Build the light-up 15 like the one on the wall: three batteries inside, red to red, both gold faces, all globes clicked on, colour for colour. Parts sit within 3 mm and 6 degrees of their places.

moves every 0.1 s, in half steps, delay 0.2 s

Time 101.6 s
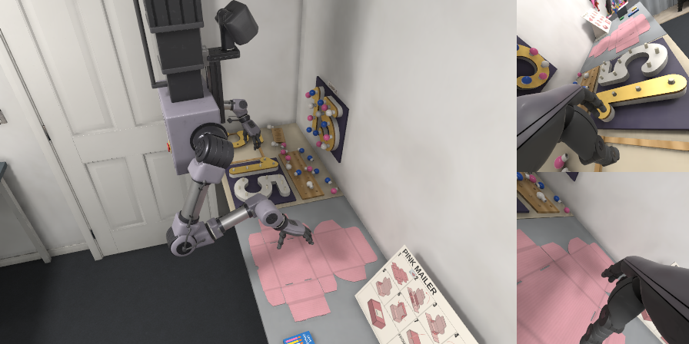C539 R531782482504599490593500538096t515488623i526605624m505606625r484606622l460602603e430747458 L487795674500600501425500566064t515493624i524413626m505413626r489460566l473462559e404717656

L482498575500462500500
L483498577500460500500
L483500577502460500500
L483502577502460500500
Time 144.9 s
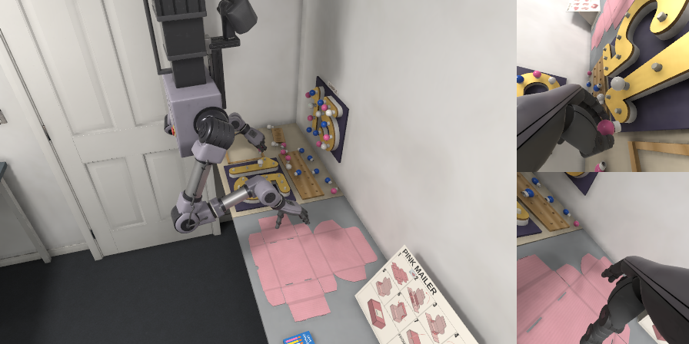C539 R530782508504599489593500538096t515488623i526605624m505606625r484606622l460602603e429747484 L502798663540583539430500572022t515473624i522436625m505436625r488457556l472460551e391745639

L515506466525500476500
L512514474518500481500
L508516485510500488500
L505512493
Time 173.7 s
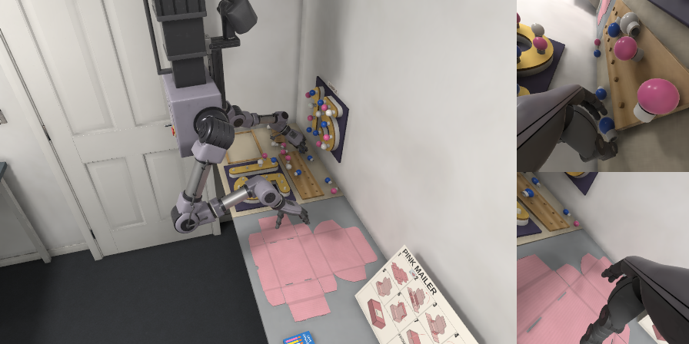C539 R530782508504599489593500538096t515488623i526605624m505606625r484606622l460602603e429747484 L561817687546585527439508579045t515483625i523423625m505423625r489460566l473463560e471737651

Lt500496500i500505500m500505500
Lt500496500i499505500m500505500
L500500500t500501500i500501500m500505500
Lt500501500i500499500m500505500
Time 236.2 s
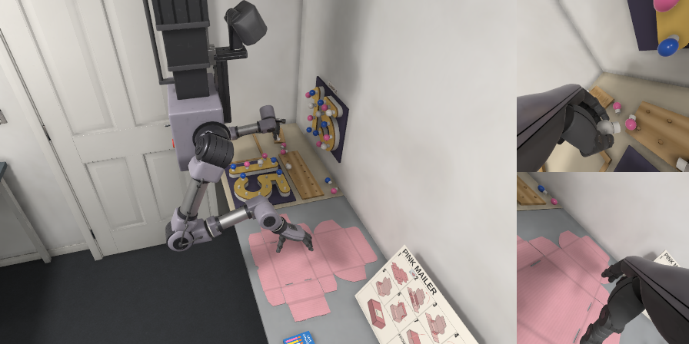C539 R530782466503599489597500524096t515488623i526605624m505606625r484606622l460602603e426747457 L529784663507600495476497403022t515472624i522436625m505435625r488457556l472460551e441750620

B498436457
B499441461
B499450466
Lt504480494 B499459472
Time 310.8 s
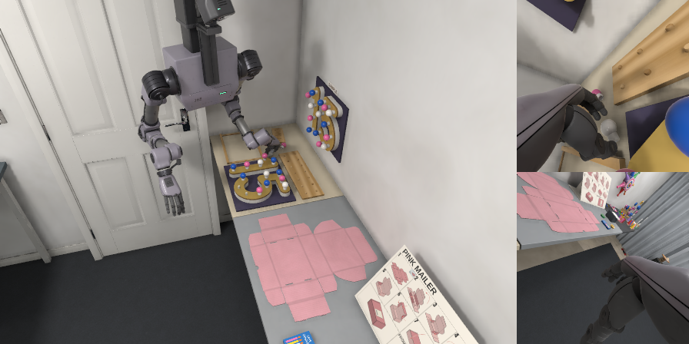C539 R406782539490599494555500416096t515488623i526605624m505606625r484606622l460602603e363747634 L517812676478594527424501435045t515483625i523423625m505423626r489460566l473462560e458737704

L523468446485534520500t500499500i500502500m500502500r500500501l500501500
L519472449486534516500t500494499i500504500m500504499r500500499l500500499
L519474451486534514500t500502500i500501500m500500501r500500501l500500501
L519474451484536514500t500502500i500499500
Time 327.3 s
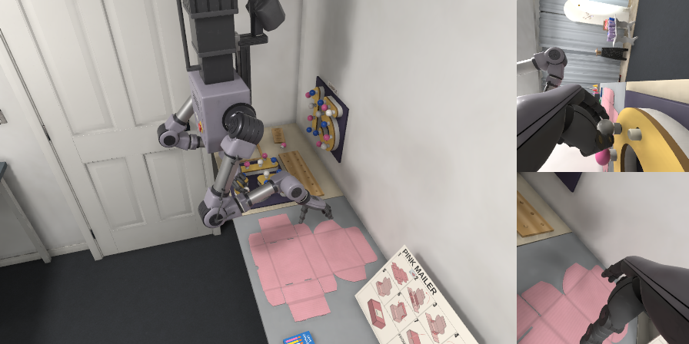C539 R555782515504599489592500538096t515488623i526605624m505606625r484606622l460602603e454747490 L481804586568564465527523594022t515472624i522434626m505434625r488457556l472460551e395732602

Li500499500m500499500
Lt500501500i500499500m500499500
Lt500503500i500497500m500497500
Lt500506500i501493500m500494500r500501503l500501502
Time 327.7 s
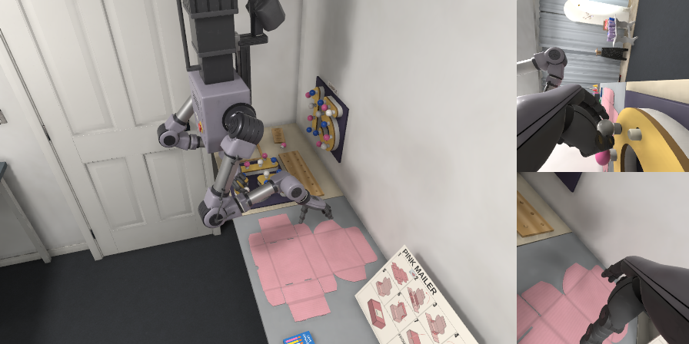C539 R555782515504599489592500538096t515488623i526605624m505606625r484606622l460602603e454747490 L481804586568564465527523594026t515474625i522433626m505432625r488457556l472460551e395732602

Lt500504500i500495500m500495500r500501505l501502505
Lm500498500r500501505l501503506
L498496502500500502500r500501505l500501505
L493480511501498504500t500502500i500499500m500499500r500501505l500500504
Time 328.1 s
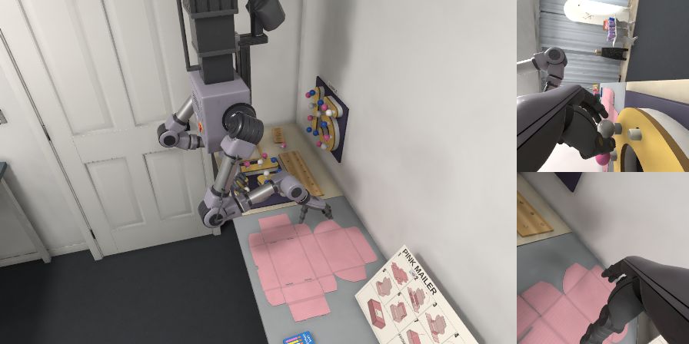C539 R555782515504599489592500538096t515488623i526605624m505606625r484606622l460602603e454747490 L481804586568564465527523594036t515479625i523427626m505427625r488458559l473461553e395732602

L491460523499496506500m500498500r500502504
L505450552496492515500
L521454578495488523500l500500501
L540466595494486527500
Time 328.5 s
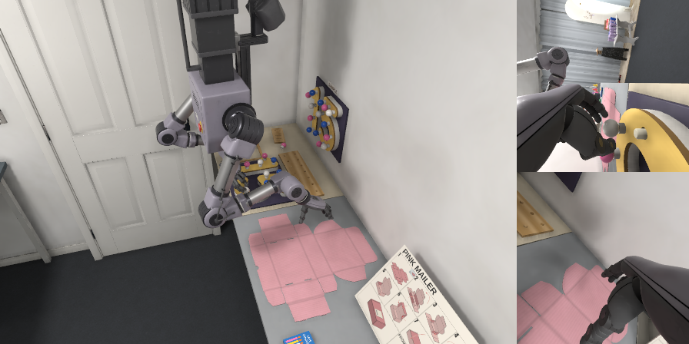C539 R555782514504599489592500538096t515488623i526605624m505606625r484606622l460602603e454747490 L480800588567566466525524594038t515480625i523426626m505426625r489459565l473462559e392730605

L546480597494484529500
L550488600494482531500
L550494598494480531500
L550496596494478531500
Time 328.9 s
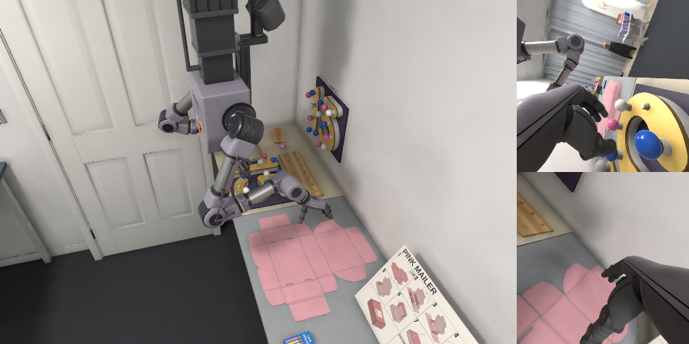C539 R555782515504599490592500538096t515488623i526605624m505606625r484606622l460602603e454747490 L487793608555578469509531595040t515481625i523426626m505425625r489460566l473462560e394730641

L549496592497478533500
L547496586496478531500
L544498583496478531500
L544498585498476531500
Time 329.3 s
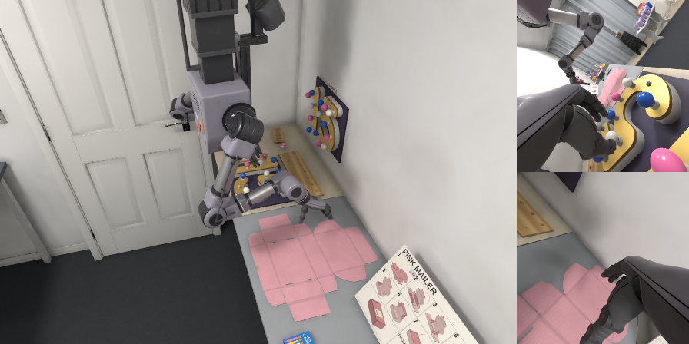C539 R555782515504599490592500538096t515488623i526605624m505606625r484606622l460602603e454747490 L497792628539588473487534593040t515481625i523426626m505425625r489460566l473462560e404728663

L544498585498476531500
L544500583498474529500
L543500579496474529500
L541502579498472529500
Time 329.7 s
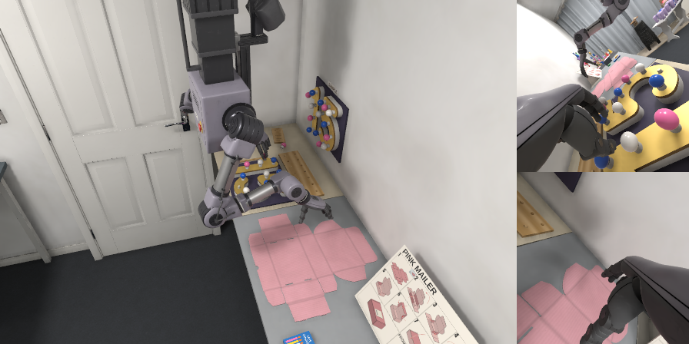C539 R555782515504599489592500538096t515488623i526605624m505606625r484606622l460602603e454747490 L505792643525594476468531589040t515481625i523426626m505425625r489460566l473462560e412727671

L541502579498472527500
L541502579498472527500
L544502581496472527500
L542504581495472525500
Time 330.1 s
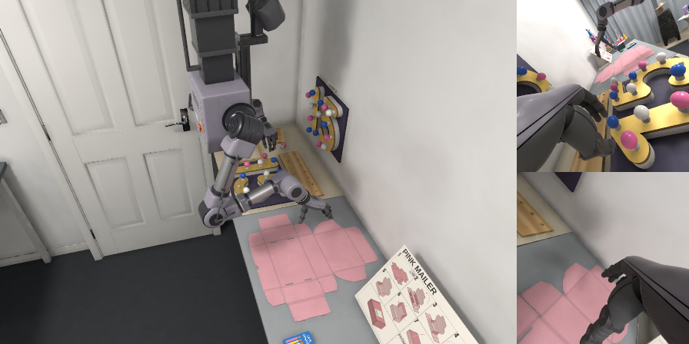C539 R555782515504599489592500538096t515488623i526605624m505606625r484606622l460602603e454747490 L513792659510597478445524580040t515481625i523426626m505425625r489460566l473462560e422729675

L540506581495472523500
L540508581495470523500
L544508583495470525500
L545510587495470523500
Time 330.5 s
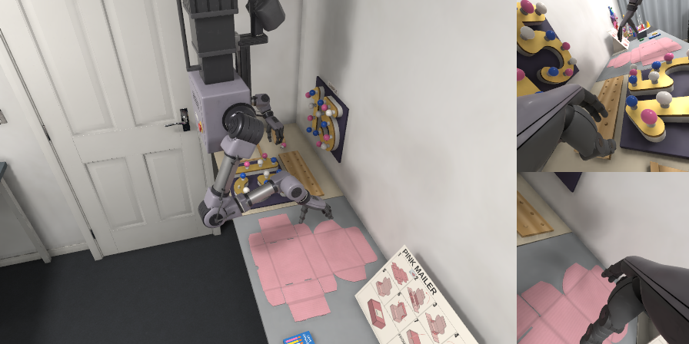C539 R555782515504599489592500538096t515488623i526605624m505606625r484606622l460602603e454747490 L522793678496596474425514565040t515481625i523426626m505425625r489460566l473462560e438734677

L545514589495470523500
L543522591495468521500
L545530589495470521500
L536540570494474517500
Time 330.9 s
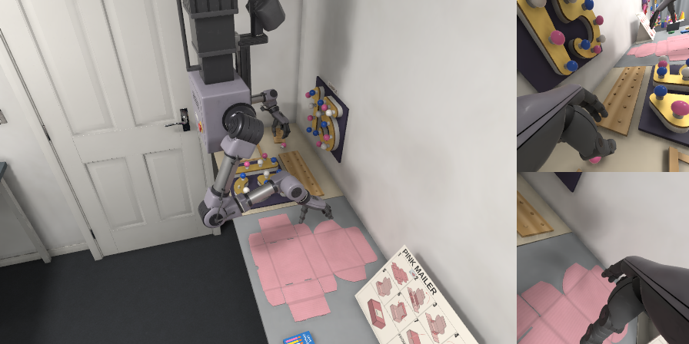C539 R555782515504599489592500538096t515488623i526605624m505606625r484606622l460602603e454747490 L530795693487594468413504549040t515481625i523426626m505425625r489460566l473462560e452736678

L527546547496480513500
L513550522497484510500
L505546503499490508500
L499534496
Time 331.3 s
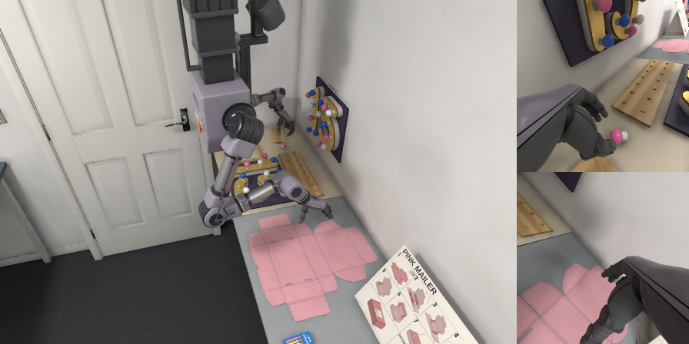C539 R555782515504599489592500538096t515488623i526605624m505606625r484606622l460602603e454747490 L538802707482590460405495531040t515481625i523426626m505425625r489460566l473462560e476731678

L499518496
hold
hold
hold
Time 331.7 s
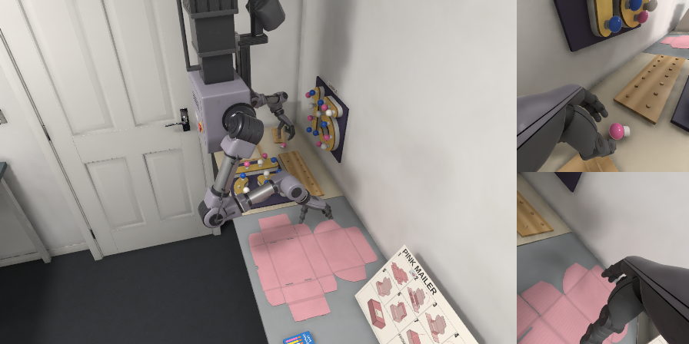C539 R555782515504599489592500538096t515488623i526605624m505606625r484606622l460602603e454747490 L538809707481589459404492527040t515481625i523426626m505425625r489460566l473462560e486727678

L500502500
L499510494
L500520488
L497532478500498500500
L496534474t500498500i500503500m500502500
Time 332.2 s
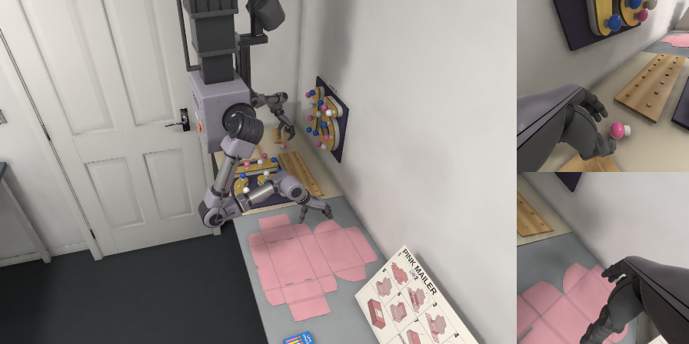C539 R555782515504599489592500538096t515488623i526605624m505606625r484606622l460602603e454747490 L538810707481589459404492527040t515481625i523426626m505425625r489460566l473462560e487727677

L493532477t500494500i499506500m500505500
L496520486i499506500m500505500
L499508496t500495500i499507500m500505500
Lt500495500i499507500m500505500
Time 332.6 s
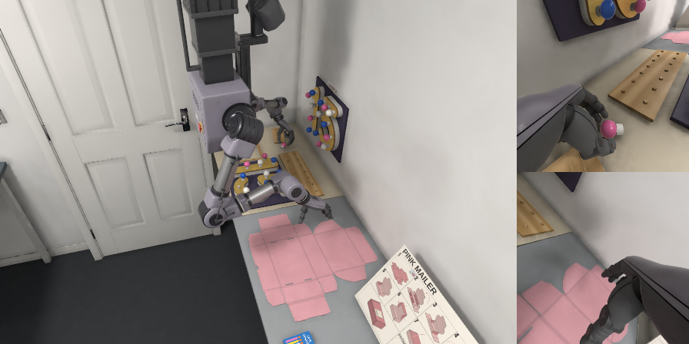C539 R555782514504599489592500538096t515488623i526605624m505606625r484606622l460602603e454747490 L537817702481589459404492526033t515477625i523430626m505429625r489460566l473462560e486729675

L498502498i500504500m500505500
Lt500501500i500501499m500505500
Lm500503500
Lt501490498i499508499m500503499l500500499
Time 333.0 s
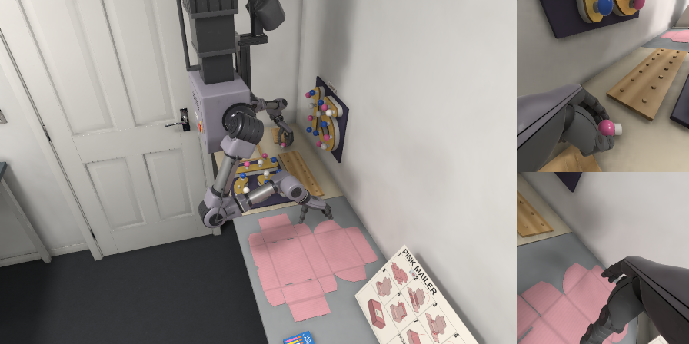C539 R555782515504599489592500538096t515488623i526605624m505606625r484606622l460602603e454747490 L537817702481589459404492526025t515474625i522434626m505434626r489460566l473462560e486730675

Lt501482496i499511498m500505498r500500497l500500497
hold
L500498502t501481495i499511497m500506497r500500497
L505480505502500498500t502480494i499511496m500507496r500500497l500500498
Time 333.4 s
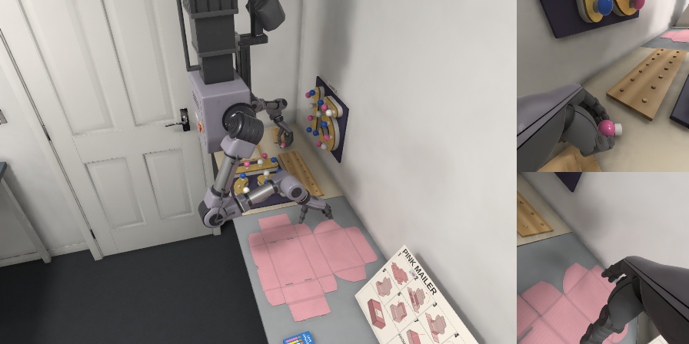C539 R555782515504599489592500538096t515488623i526605624m505606625r484606622l460602603e454747490 L537817702481589459404492526023t515474625i522436626m505435626r489460564l473462558e486730675

L512456510501500494500t502479493i499512496m500508496l500500498
L516428500502506488500t503478493r500500497l500500498
L524406484501512482500r500499497l500500498
L523402462503520477500t503479494l500499498
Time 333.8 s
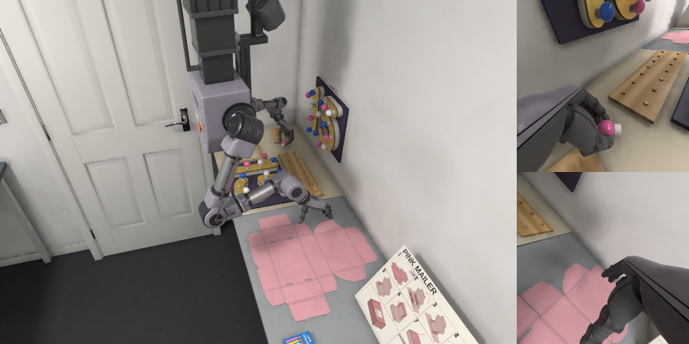C539 R555782515504599489592500538096t515488623i526605624m505606625r484606622l460602603e454747490 L538812703484590460404494526022t514473624i522436626m505435625r489460561l473462555e476734675

L519406449505524475500r500499498l500499498
L507420438504528473500
L495438434506530473500r500499498l500499498
L476462433509532475500
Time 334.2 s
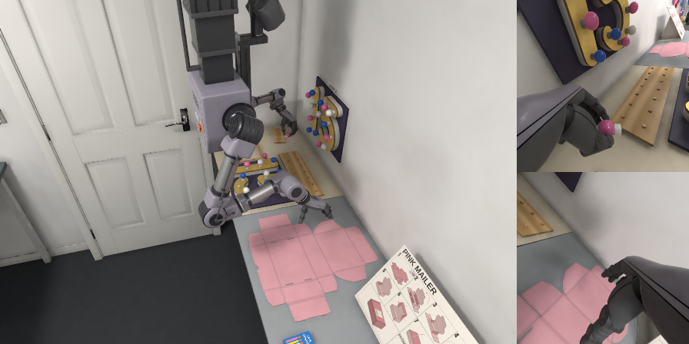C539 R555782515504599489592500538096t515488623i526605624m505606625r484606622l460602603e454747490 L543794697491593464408506538022t514473624i522436626m505435625r488459558l473461553e464736676

L462480431509532475500
L446500429511532476500
L433512427513532476500
L425522424513530478500
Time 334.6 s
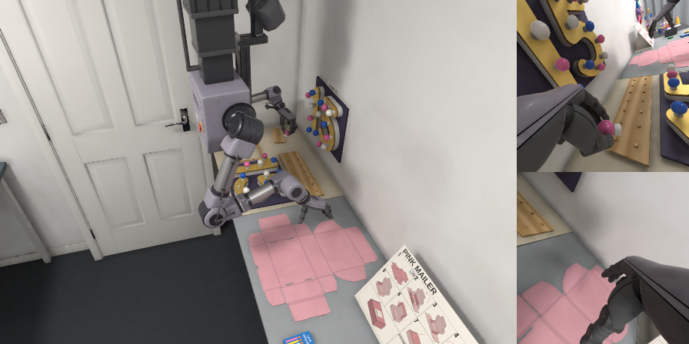C539 R555782515504599489592500538096t515488623i526605624m505606625r484606622l460602603e454747490 L539785683501596471421519558022t514473624i522436626m505435625r488458556l472461551e450736677

L418526421513530478500
L420524418511528478500
L421518414509526479500
L425510410505524479500
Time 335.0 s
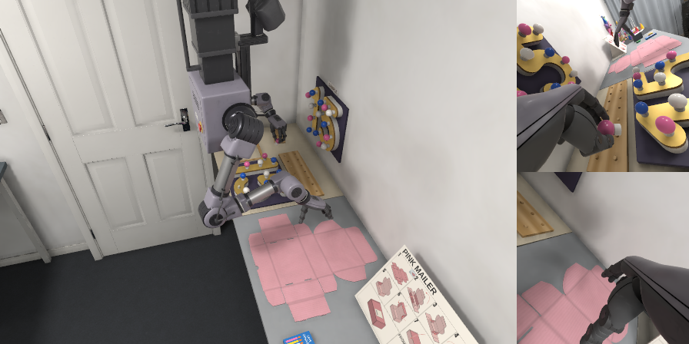C539 R555782515504599489592500538096t515488623i526605624m505606625r484606622l460602603e454747490 L524789668512597479439523576022t514473624i522436626m505435625r488458556l472461551e430733676

L426504407503522477500
L432498407501522478500
L436494404499522478500
L439490399496522474500
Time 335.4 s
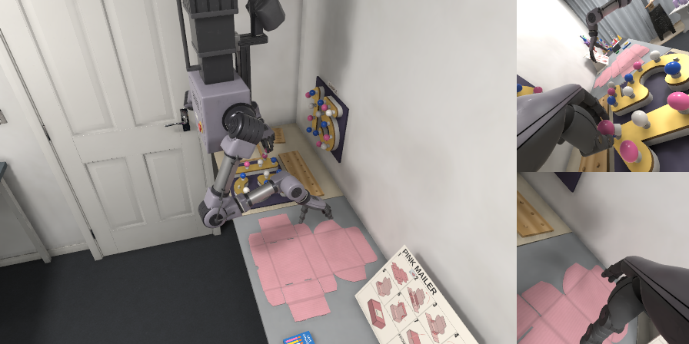C539 R555782515504599489592500538096t515488623i526605624m505606625r484606622l460602603e454747490 L507791648525595481459528587022t514473624i522436626m505435625r488458556l472461551e410724673

L441486399496520472500
L444486403496520472500
L445488409498522470500
L446496419499522468500
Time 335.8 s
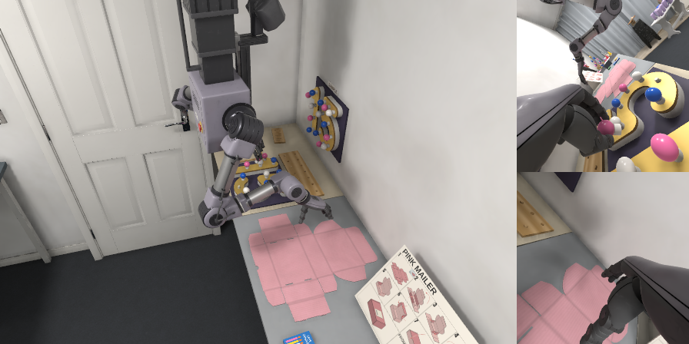C539 R555782515504599489592500538096t515488623i526605624m505606625r484606622l460602603e454747490 L495788627539588475479535591022t514473624i522436626m505435625r488458556l472461551e398721664

L448502429503524465500
L447512441505522465500
L446520449507522465500
L445532457509520466500
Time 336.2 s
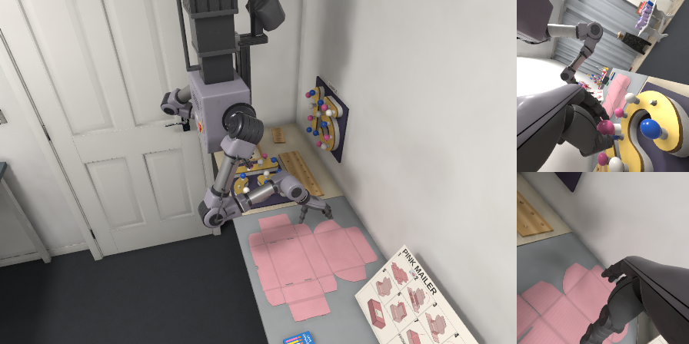C539 R555782515504599489592500538096t515488623i526605624m505606625r484606622l460602603e454747490 L484788611555578469502536593022t514473624i522436626m505435625r488458556l472461551e388720649

L448544459510520468500
L459550467507516477500
L475548479504510485500
L491534491501504492500
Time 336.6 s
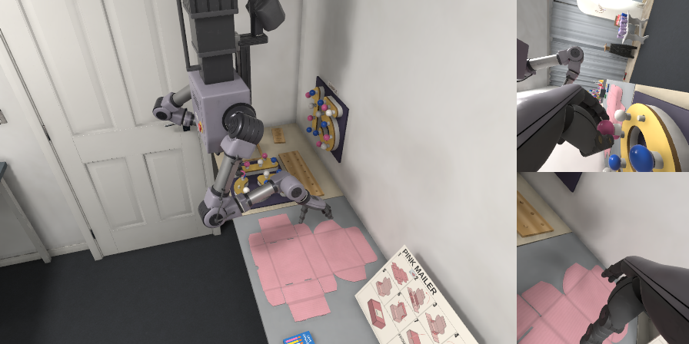C539 R555782515504599489592500538096t515488623i526605624m505606625r484606622l460602603e454747490 L473794602567565464522528593022t514473624i522436626m505435625r488458556l472461551e384721635

L497518496
L498506500500502500500
hold
hold
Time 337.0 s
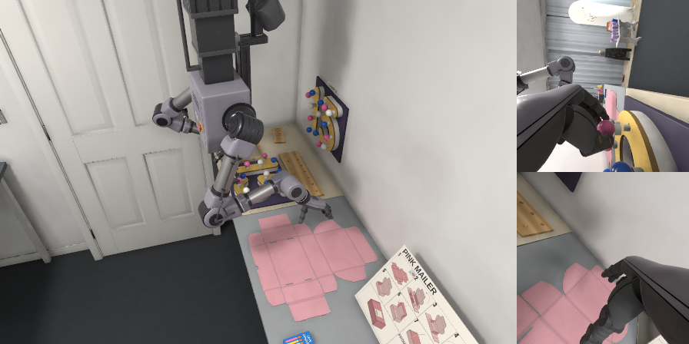C539 R555782515504599489592500538096t515488623i526605624m505606625r484606622l460602603e454747490 L471800599570561463526526593022t514473624i522436626m505435625r488458556l472461551e385723632

L502500500
hold
hold
hold
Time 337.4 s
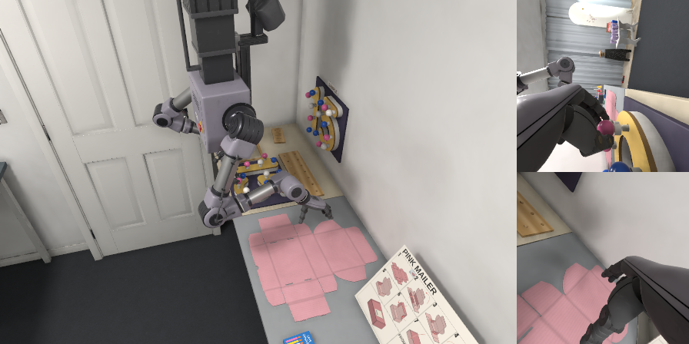C539 R555782515504599489592500538096t515488623i526605624m505606625r484606622l460602603e454747490 L471800600569562462527526593022t514473624i522436626m505435625r488458556l472461551e386723632

L500500498502500502500
L499498494507500505500
L499498492509500507500
L499502496
L500506500
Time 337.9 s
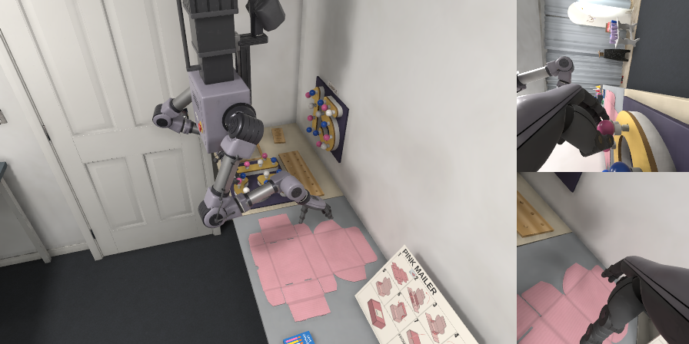C539 R555782515504599489592500538096t515488623i526605624m505606625r484606622l460602603e454747490 L471800599568563464527525593022t514473624i522436626m505435625r488458556l472461551e385723630

L500506502
L500508500
L500510498
L500510500
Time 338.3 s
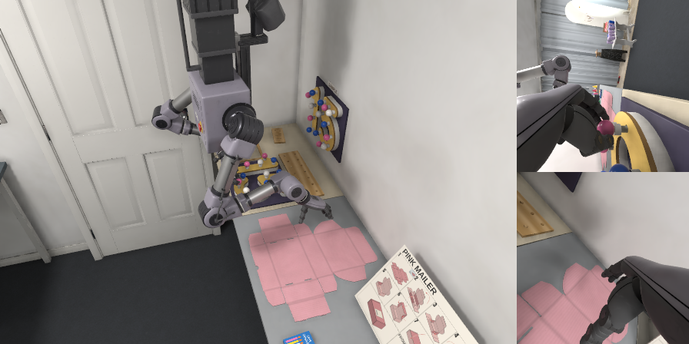C539 R555782515504599489592500538096t515488623i526605624m505606625r484606622l460602603e454747490 L471801599567566465526523594022t514473624i522436626m505435625r488458556l472461551e385724627

L500510500
L500508500
hold
L500502500t504478493i499513496m500508497r500499500l500499500
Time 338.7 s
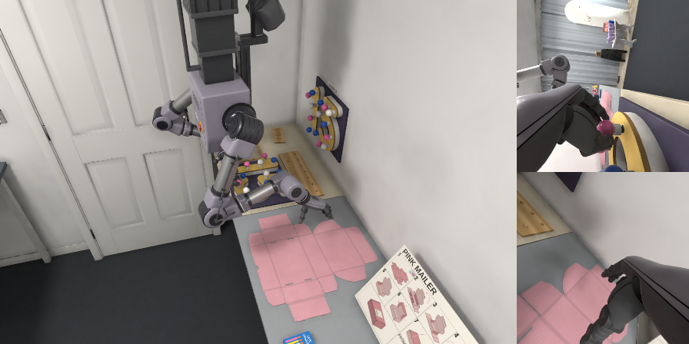C539 R555782515504599489592500538096t515488623i526605624m505606625r484606622l460602603e454747490 L471803599567566465526523594022t514473624i522436626m505435625r488458556l472461551e386725626

hold
hold
Lt502488497i499507498m500504499
Lt500499500i500501500m500501500
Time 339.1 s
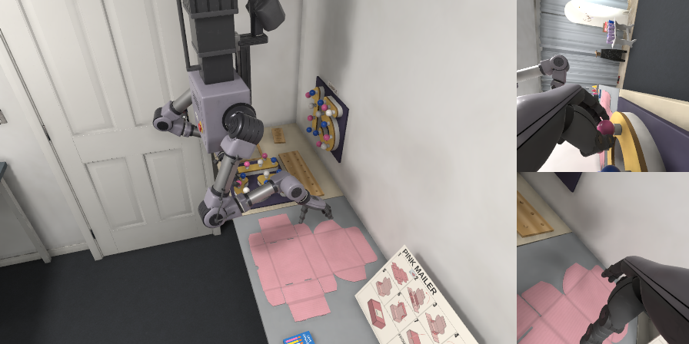C539 R555782515504599489592500538096t515488623i526605624m505606625r484606622l460602603e454747490 L471804599567566465526523594022t515473624i522436626m505435625r488457556l472460551e386725626

Lt499501500i500499500m500499500r500501500l500501500
hold
Lt500500499i500499500m500499500
Lt500501500i500499500m500499500
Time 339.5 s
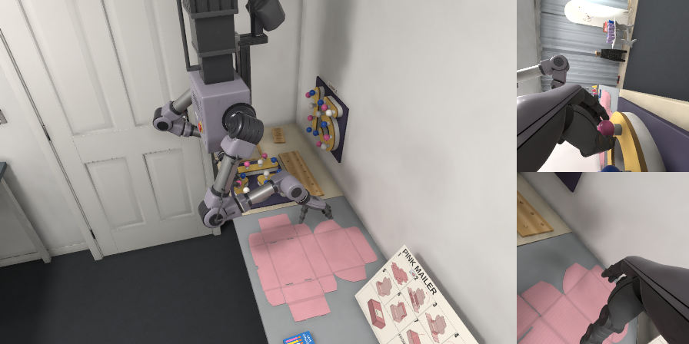C539 R555782515504599489592500538096t515488623i526605624m505606625r484606622l460602603e454747490 L471804599567566465526523594026t514475625i522434626m505434625r488458556l472460551e386725626

Lt500504500i500496500m500495500
Lt500506500i501492499m500493500r500501504l500501504
Lt500503500i501494499m500495500r500502506l500502505
Lr500502506l501502505
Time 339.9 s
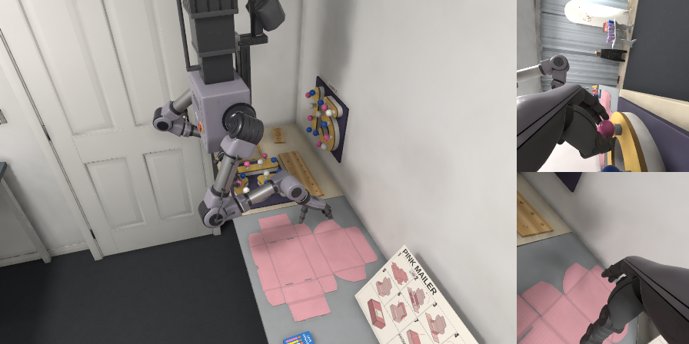C539 R555782515504599489592500538096t515488623i526605624m505606625r484606622l460602603e454747490 L471804599567566465526523594033t514479625i523430626m505430625r488459557l472461552e386725626

L498492502t501494500i500505500m500504500r500501507l500501505
L493478505t501493500i500504500m500505500r500500505
L487460508i500505500m500505500
L481444509t500495500i500505500m500505500
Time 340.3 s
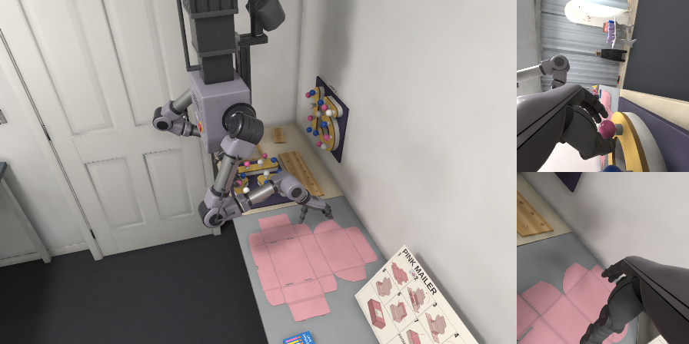C539 R555782515504599489592500538096t515488623i526605624m505606625r484606622l460602603e454747490 L471802599567566465526523594030t515476624i523430625m505431625r489461565l473463559e385724628

L485438508t500496500m500505500
L491446505t500496500i500505500m500505500
L496464501t500496500i500505500m500505500
L500482498t500496500i500505500m500505500
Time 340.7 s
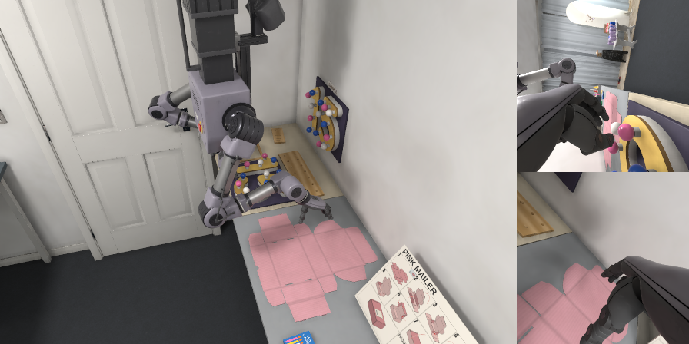C539 R555782515504599490592500538096t515488623i526605624m505606625r484606622l460602603e454747490 L468792601567566465526523594020t515471624i522435625m505436625r489460566l473463559e381715636

Lt500496500i500505500m500505500
L500500500t500495500i500505500m500505500
Lt500495500i500505500m500505500
Lt500495500i499505500m500505500
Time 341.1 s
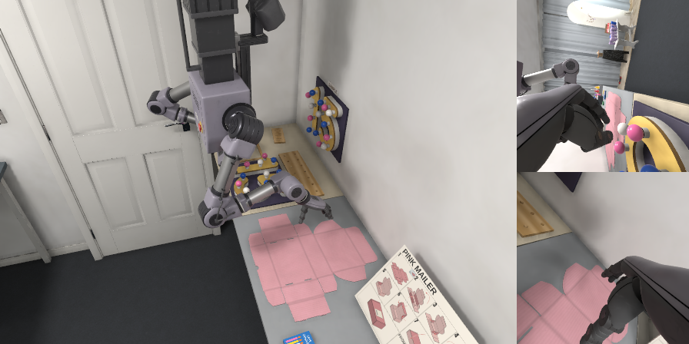C539 R555782515504599489592500538096t515488623i526605624m505606625r484606622l460602603e454747490 L468788601567566465526523594008t515466625i521442625m505443625r489460566l473463559e380711641

Lt500495500i499506500m500505500
Lt500495500m500504500
L498502502t500497499i500502499m500502499
Lt501487495i499508497m500507497r500500498l500500499
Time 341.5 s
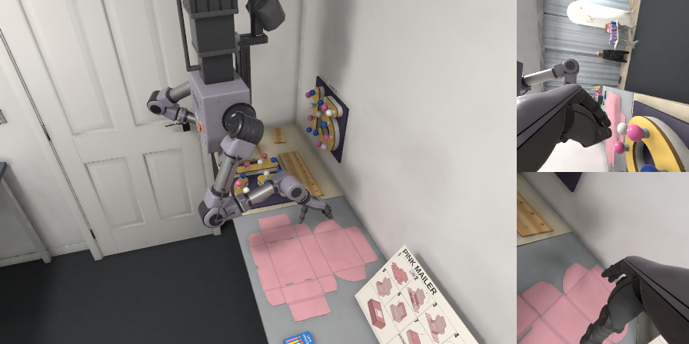C539 R555782515504599489592500538096t515488623i526605624m505606625r484606622l460602603e454747490 L467788601567566465526523594000t515460625i521447626m505448625r489460566l473463559e380711641

Lt503476489i499514494m500511494r500500497l500500498
Lt502481493i499511496m500509496r500500497l500500497
Lt501491497i499506498m500503499r500500497
Lt500499499i500502499m500499500r500500497l500500498 B496493497
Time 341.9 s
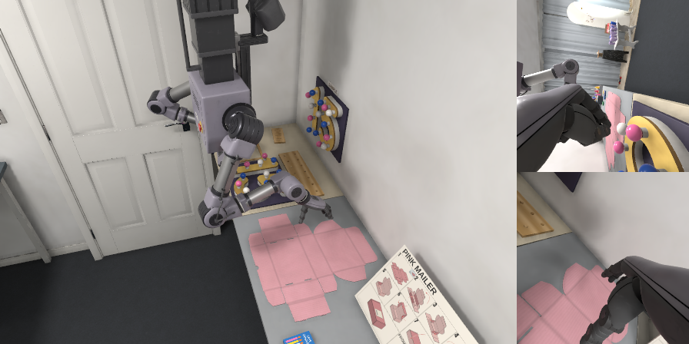C539 R555782515504599489592500538096t515488623i526605624m505606625r484606622l460602603e454747490 L467789601567566465526523594000t515457623i521449625m505452624r489460564l473463558e380711642

Lt500499499m500499500r500500497l500500498 B488482494
L499500494r500499498l500499498 B479468490
Lt500497499 B472458487
Lr500499500 B468453485
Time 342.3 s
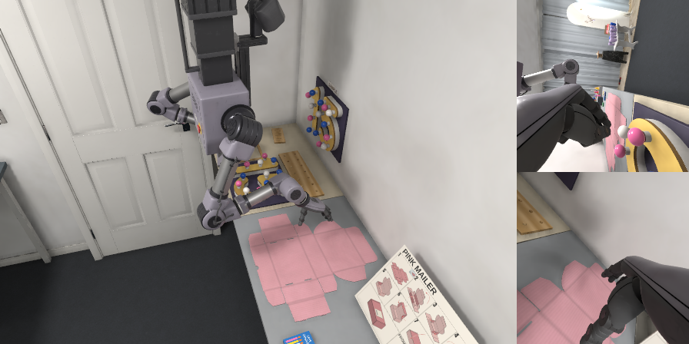C539 R552782506504599489593500537096t515488623i526605624m505606625r484606622l460602603e451747483 L466789594566566464528523593000t515458624i521448625m505451625r489460560l473462555e379711635

B467453485
Lm500501500 B471458487
Ll500500501 B478467490
B487480493
